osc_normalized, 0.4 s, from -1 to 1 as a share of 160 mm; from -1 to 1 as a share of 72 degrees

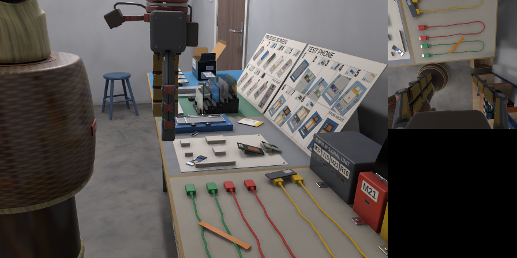R 389 -351 1022, -3 0 -100, 1 -100 0, 110. Camera 377 -912 1217, 10 93 -35, 99 -10 0

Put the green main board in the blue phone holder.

[0.361, 0.404, -0.169, -0.007, 0.066, 0.019, 0.12]
